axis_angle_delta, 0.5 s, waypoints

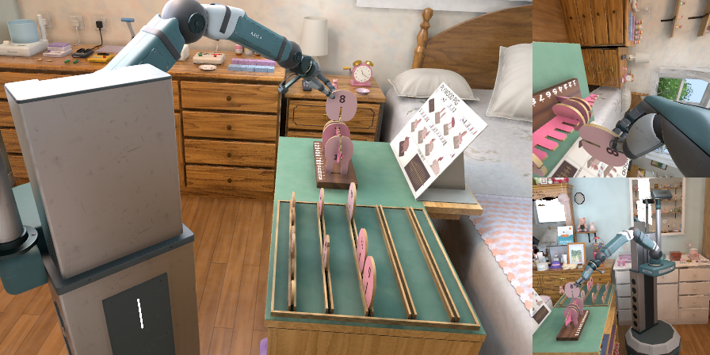R 112 -788 278, -47 -58 -67, 76 -65 3, 1, tips 15 37 124, 21 54 125, 3 53 125. Base. Camera -795 204 706, 68 -55 -49, -62 -79 3

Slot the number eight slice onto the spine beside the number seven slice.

position: 1.7 -1.6 -3.1; rotation: 0.44 0.62 0.65 3.9; gripper: 0.0; thumb: -0.1 1.4 -0.5; index: -0.1 -0.9 -0.4; middle: 0.1 -0.7 -0.4
